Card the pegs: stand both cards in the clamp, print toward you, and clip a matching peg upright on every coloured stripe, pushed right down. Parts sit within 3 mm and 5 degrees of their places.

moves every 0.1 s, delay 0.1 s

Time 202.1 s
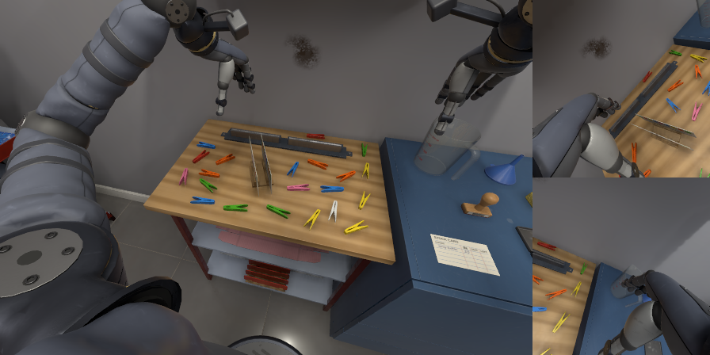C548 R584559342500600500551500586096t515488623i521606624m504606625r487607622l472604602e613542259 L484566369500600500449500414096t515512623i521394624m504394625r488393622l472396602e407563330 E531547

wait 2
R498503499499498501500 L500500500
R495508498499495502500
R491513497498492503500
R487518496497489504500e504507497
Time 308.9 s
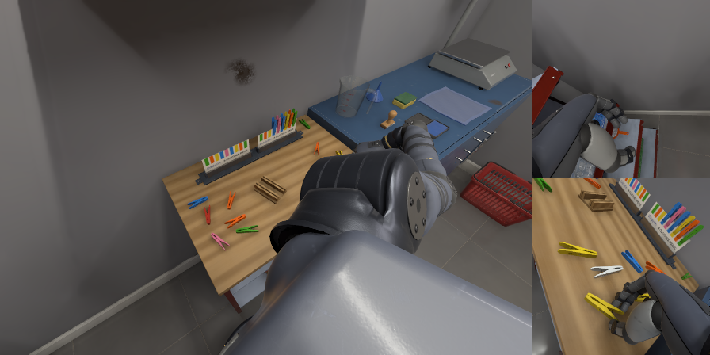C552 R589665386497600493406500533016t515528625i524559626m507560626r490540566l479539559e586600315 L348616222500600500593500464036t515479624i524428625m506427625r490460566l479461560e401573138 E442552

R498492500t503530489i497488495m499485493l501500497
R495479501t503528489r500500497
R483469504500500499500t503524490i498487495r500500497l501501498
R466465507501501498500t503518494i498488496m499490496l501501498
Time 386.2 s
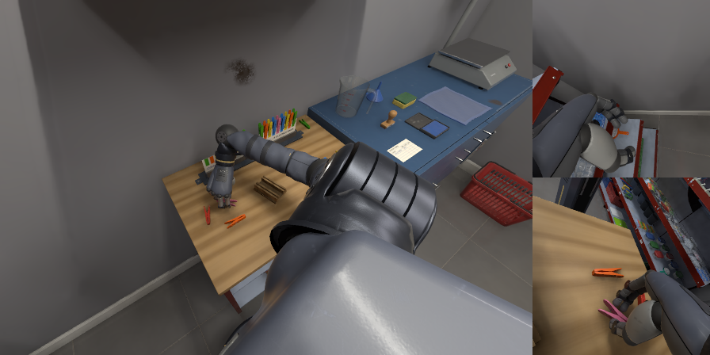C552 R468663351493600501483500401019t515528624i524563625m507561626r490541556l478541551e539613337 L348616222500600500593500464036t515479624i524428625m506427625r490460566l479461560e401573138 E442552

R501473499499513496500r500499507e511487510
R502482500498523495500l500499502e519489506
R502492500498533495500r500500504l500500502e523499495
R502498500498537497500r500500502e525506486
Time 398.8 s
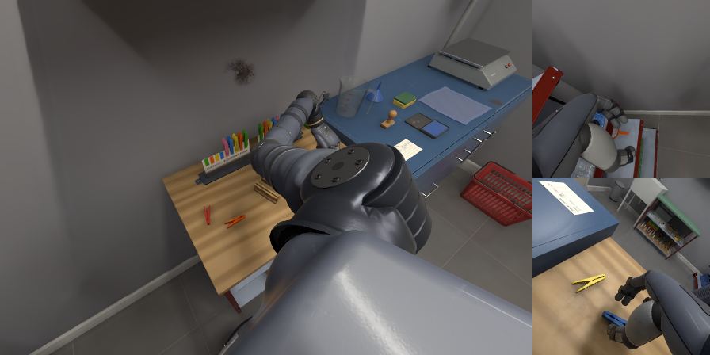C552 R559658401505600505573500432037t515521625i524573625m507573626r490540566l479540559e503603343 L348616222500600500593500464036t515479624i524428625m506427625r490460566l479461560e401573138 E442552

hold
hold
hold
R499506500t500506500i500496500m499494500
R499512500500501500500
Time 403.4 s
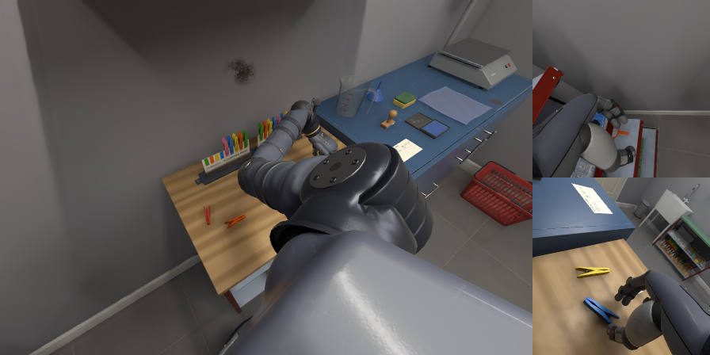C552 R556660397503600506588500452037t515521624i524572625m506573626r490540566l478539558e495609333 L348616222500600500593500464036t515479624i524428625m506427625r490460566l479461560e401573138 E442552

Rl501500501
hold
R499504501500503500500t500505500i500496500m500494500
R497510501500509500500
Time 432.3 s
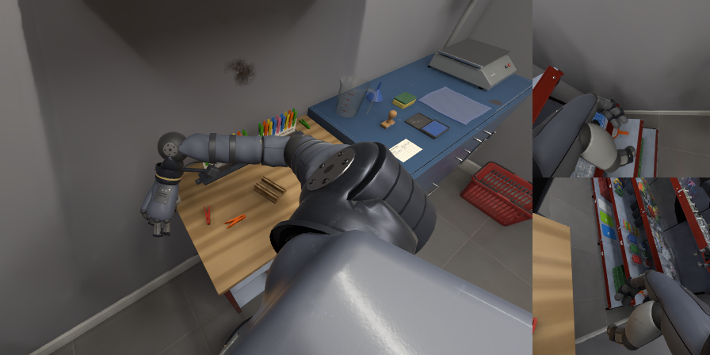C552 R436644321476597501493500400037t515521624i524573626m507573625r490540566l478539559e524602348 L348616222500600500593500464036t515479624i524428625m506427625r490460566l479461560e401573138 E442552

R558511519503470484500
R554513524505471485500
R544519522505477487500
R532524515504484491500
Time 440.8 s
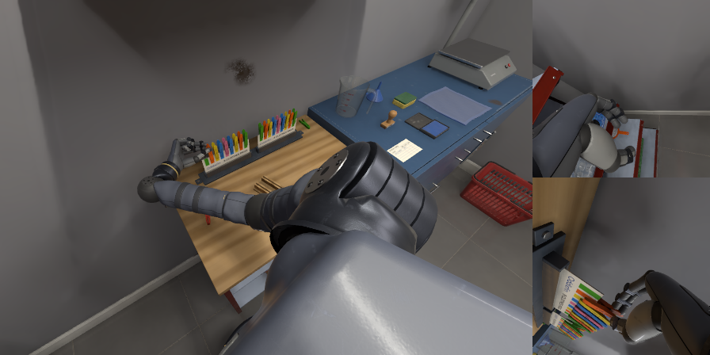C552 R450634384583508555444505583008t515532624i523556625m508554625r490543556l478542551e500623317 L348616222500600500593500464036t515479624i524428625m506427625r490460566l479461560e402573138 E442552

R501502499t502513496i499494498m498493497
R501504500t501513496i499494498m499494497
R500504500t500513497i499494498
Rt500513497i499495498m500494497
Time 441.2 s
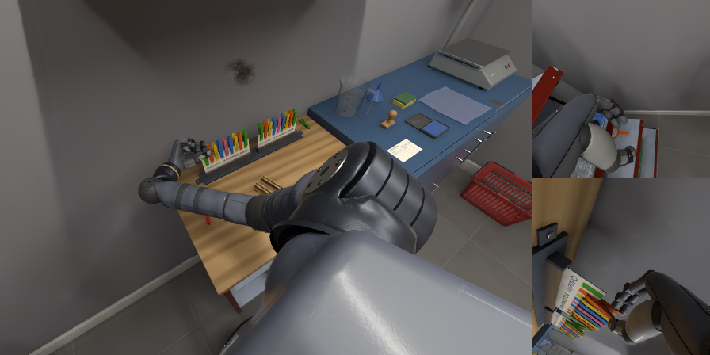C552 R451635384583508555444505583013t516529625i524557625m506556626r490543556l478542551e500624316 L348616222500600500593500464036t515479624i524428625m506427625r490460566l479461560e401573138 E442552

Rt500513497i499496499
Rt501512497
hold
Rt500509498i499497499m500495498
Rt500503499i500499499m500498499
R500500500t500499500i500501500m500501500
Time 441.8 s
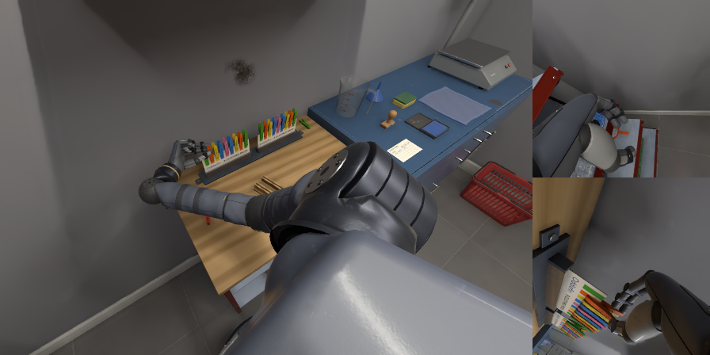C552 R450635384583508555444505583014t516528625i524557626m507556626r490543556l478542551e500624316 L348616222500600500593500464036t515479624i524428625m506427625r490460566l479461560e401573138 E442552

Rt500498500i500502500m500502500
R500499500t500497500i500504500m500503500
Rt500496500i500505500m500504500
R499498499t500491499i500513500m500514499r500498504l500498504
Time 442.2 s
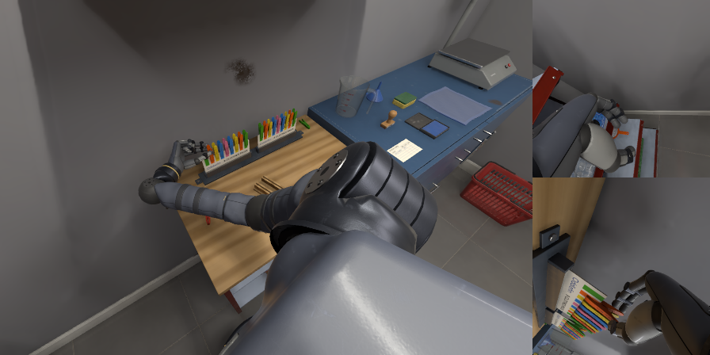C552 R450635384583508555444505583018t516526625i524559626m507559626r490543556l478542551e500624316 L348616222500600500593500464036t515479624i524428625m506427625r490460566l479461560e401573138 E442552

R492493494t500494499i500512500r500499503l500499503
R486486488t500498500r500498507l501498506
R498477480r500500504l501500503
R517473477t500502500r500500504l500500503
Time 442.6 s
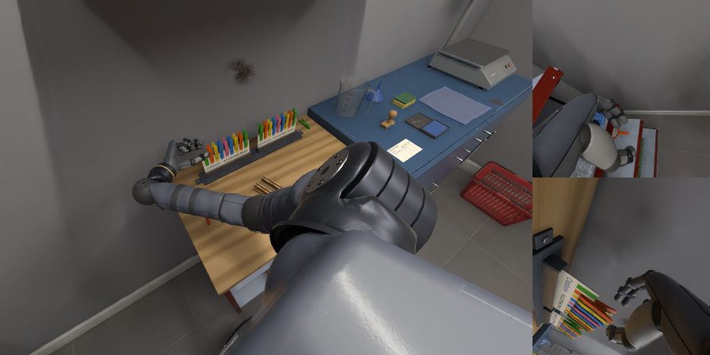C552 R447632381583508555444505583038t515519624i524572626m507572625r490541560l478540555e497623315 L348616222500600500593500464036t515479624i524428625m506427625r490460566l479461560e401573138 E442552

R539480494r500500502l500500502e535513497
R554489516500501500500r500500502e546511503
R559498531500502502500
R557503536500504505500r500499501l501500501
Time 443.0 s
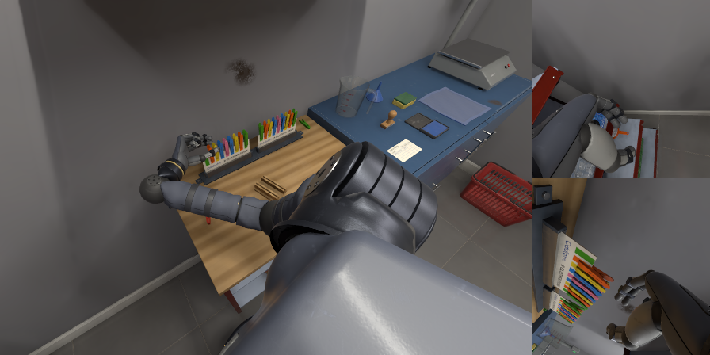C552 R462623379583508555444505583037t516521624i524573626m507573625r490541564l478540558e511627315 L348616223500600500593500464036t515479624i524428625m506427625r490460566l479461560e401573139 E442552

R557503533501509511500r500499501
R559501528502513518500
R560500526503516523500r500500501
R559500526504517525500
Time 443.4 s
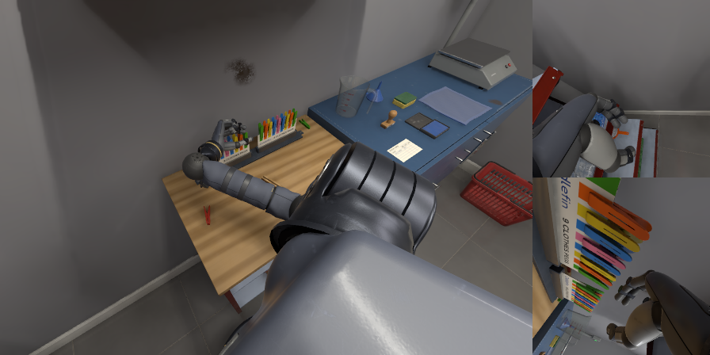C552 R488625392586522545455495589037t516521624i524573626m507573625r490540565l479540559e529627318 L348616222500600500593500464036t515479624i524428625m506427625r490460566l479461560e402573138 E442552

R557501527505518527500
R555501528506519529500l500499500
R551502529506519530500e506497503
R548503531507519530500e502496506
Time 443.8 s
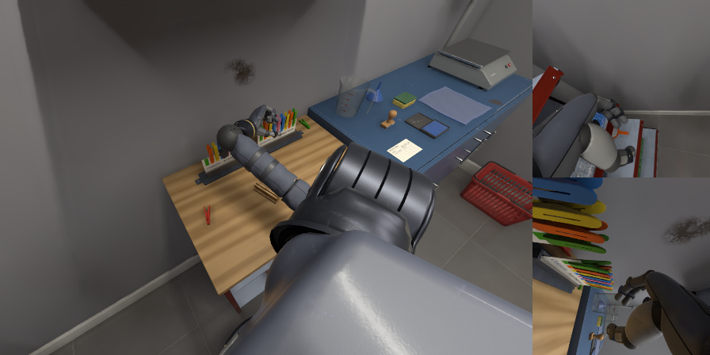C552 R513626403580555525487476596037t516521624i524573626m507573625r490540566l479539559e536627318 L348616222500600500593500464036t515479624i524428625m506427625r490460566l479461560e401573138 E442552

R545505534508519530500
R542509535508519531500
R538512536509519532500
R534515538509519531500
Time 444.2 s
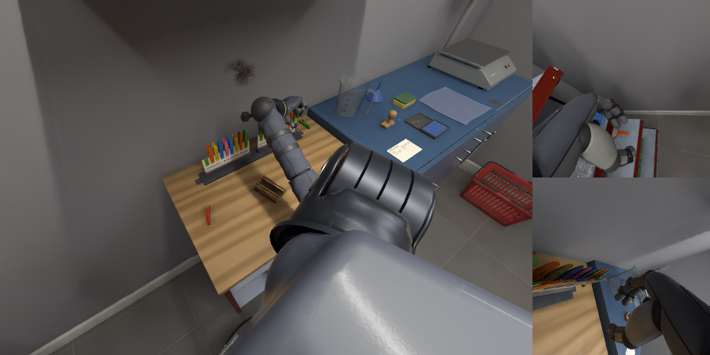C552 R532630417552584513528469591037t516521624i524573626m507573625r490540566l479539559e535625322 L348616222500600500593500464036t515479624i524428625m506427625r490460566l479461560e401573138 E442552

R529519539509520531500
R525524539510520531500
R521529540511520530500e496482524
R517533540511520528500e501479525
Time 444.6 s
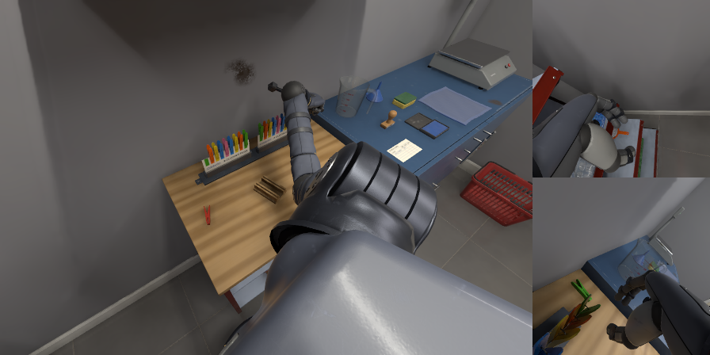C552 R545639434512598516566480572037t516521624i524573626m507573625r490540566l479539559e529619331 L348616222500600500593500464036t515479624i524428625m506427625r490460566l479461560e401573138 E442552

R513536535510517523500
R508537528508512517500
R502531518505506509500
R499522509502502503500
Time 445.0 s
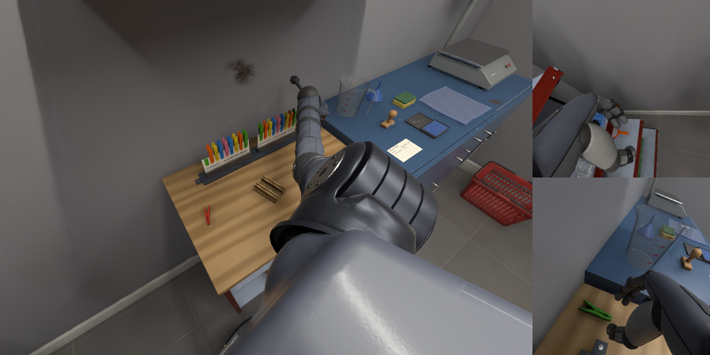C552 R550653450483594531586499551037t516521624i524573626m507573625r490540566l479539559e530610341 L348616222500600500593500464036t515479624i524428625m506427625r490460566l479461560e401573138 E442552

R498511503
R499503501
hold
hold
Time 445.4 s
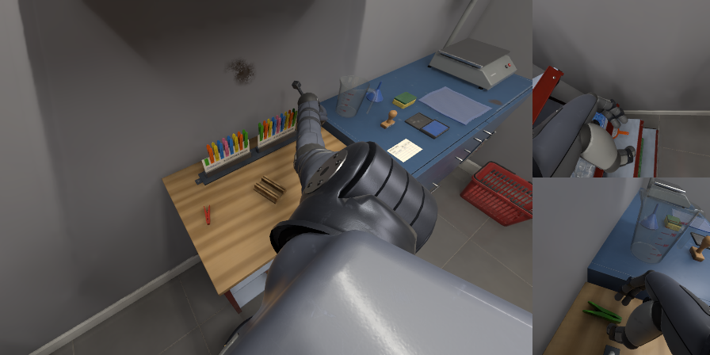C552 R550659453481592533587500549037t516521624i524573626m507573625r490540566l479539559e530607344 L348616222500600500593500464036t515479624i524428625m506427625r490460566l479461560e401573138 E442552

hold
hold
hold
R499500500
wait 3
R500507500t499505500i500494500m500495500
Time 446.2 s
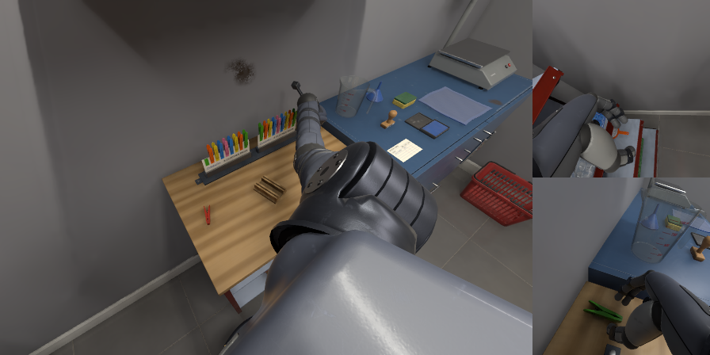C552 R550659453481593533587500550037t516521624i524573626m507573625r490540566l479539559e530607344 L348616222500600500593500464036t515479624i524428625m506427625r490460566l479461560e401573138 E442552

R500512500
R500511500t500505500i500494500m500495500
R501507501t500505500i500494500m500495500
R501504500t500504500i500494500m500495500
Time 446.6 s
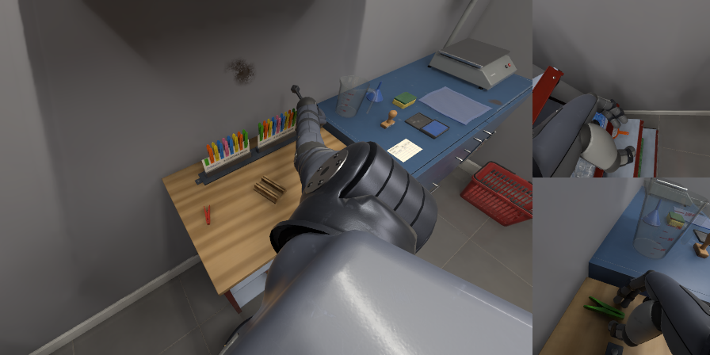C552 R549664453481593533587500550026t515526624i524567626m507568625r490540566l479539559e530606345 L348616222500600500593500464036t515479624i524428625m506427625r490460566l479461560e401573138 E442552

R500501500t500504500i500494500m500495500
Rt500504500i500494500m500495500
Rt500504500i500494500m500495500
Rt500505500i500494500m500495500
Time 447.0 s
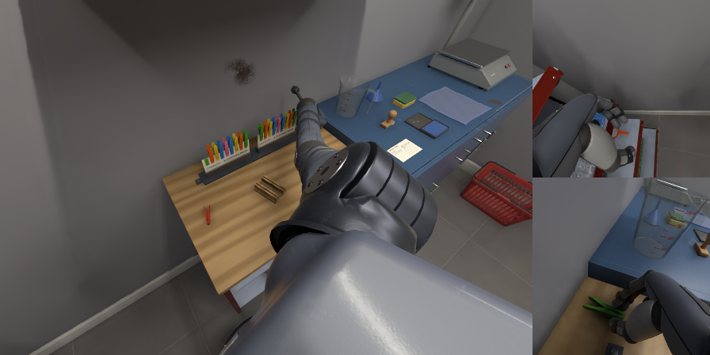C552 R550664453481593533587500550014t515531624i524559626m507561625r490540566l479539559e530605345 L348616222500600500593500464036t515479624i524428625m506427625r490460566l479461560e401573138 E442552

Rt500505500i500493500m499495500
Rt500500499i500498499m499495500
R500500499i499499499m500495500
R500490494t500506498i499495498m500499499
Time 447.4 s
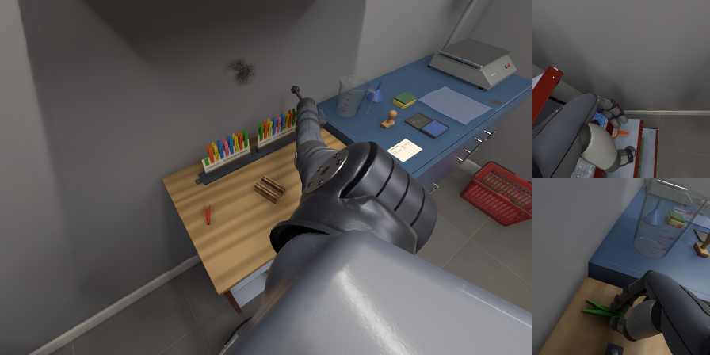C552 R550664453481593533587500550009t515532625i524555626m506556625r490540566l479539559e530605345 L348616222500600500593500464036t515479624i524428625m506427625r490460566l479461560e401573138 E442552

R500479487t501512498i499494499m500499499r500500498l500501499
R497478472500501499500t501514497i499492498m500498498r500500497l501500497
R492482458500502500500i498494498m500495497l501501497
R487490448500505500500t499508497m499492496r500500497
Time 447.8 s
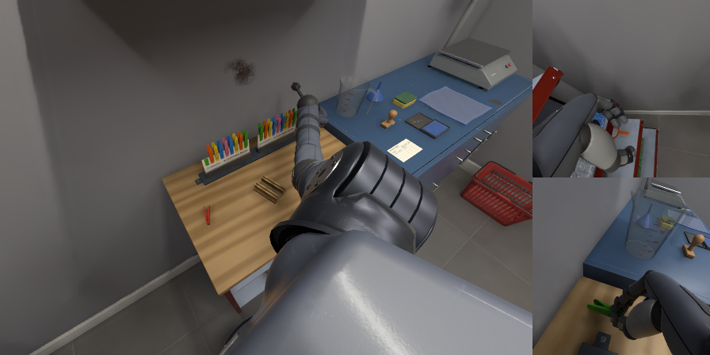C552 R548656444482593533587500549000t516538624i523549625m507558626r490540564l479539557e529614337 L348616222500600500593500464036t515479624i524428625m506427625r490460566l479461560e401573138 E442552

R485497442499508500500i499498499r500500497l501501498
R483501439499510500500i500499500l500500498
R482502439500511500500r500500497l500500498
R482502439500511500500
